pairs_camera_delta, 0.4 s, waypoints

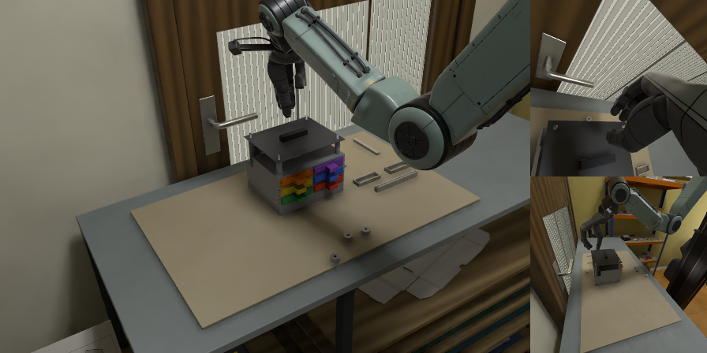R 47 -157 1114, 14 85 51, 2 -52 86, 26, tips 19 34 149, 31 79 150, 8 79 150, -13 49 79. Base. Camera 654, -6 -85 -53

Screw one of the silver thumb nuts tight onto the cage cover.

position x=-7 y=-13 z=+44 rotation rx=-0.5 ry=+23.8 rz=+10.5 thumb thumb_x=+0 thumb_y=+0 thumb_z=+0 index index_x=+0 index_y=+0 index_z=+0 middle middle_x=+0 middle_y=+0 middle_z=+0 ring ring_x=+0 ring_y=+0 ring_z=+1
